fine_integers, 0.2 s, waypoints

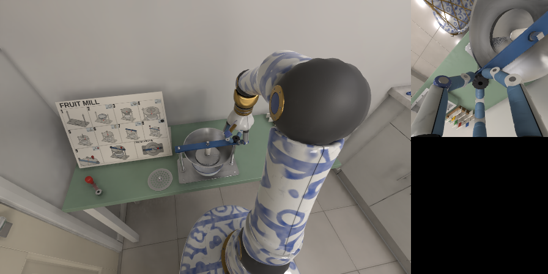R 433 -66 1002, 1 1 -100, 97 26 1, 22, tips 0 -17 145, 19 3 146, -17 11 145. Base. Head -11 50. Camera 15 137 1548, 63 -12 -77, -19 -98 0
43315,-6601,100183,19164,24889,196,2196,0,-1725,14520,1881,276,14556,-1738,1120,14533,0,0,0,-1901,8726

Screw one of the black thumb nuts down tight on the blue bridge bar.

43521,-6627,100264,24452,19732,310,696,0,171,13496,-1319,-24,12856,556,-545,12931,7,1,-3,-1901,8726
